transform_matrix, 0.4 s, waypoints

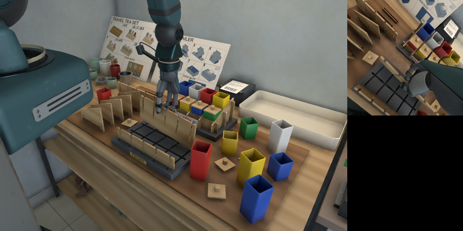R 413 -91 122, -57 19 -80, 76 -25 -60, 0, tips 18 52 120, 23 64 101, 3 66 107. Base. Camera -184 -377 498, 80 32 -51, 37 -93 0
matrix: 0.318 0.757 -0.572 0.413 0.948 -0.253 0.191 -0.091 0.000 -0.603 -0.798 0.122; gripper: 0.000; thumb: 0.018 0.052 0.120; index: 0.023 0.064 0.101; middle: 0.003 0.066 0.107
base: 0.000 0.000 0.000

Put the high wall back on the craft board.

matrix: 0.309 0.759 -0.573 0.414 0.951 -0.247 0.186 -0.090 0.000 -0.603 -0.798 0.150; thumb: 0.018 0.059 0.117; index: 0.022 0.063 0.101; middle: 0.003 0.065 0.107
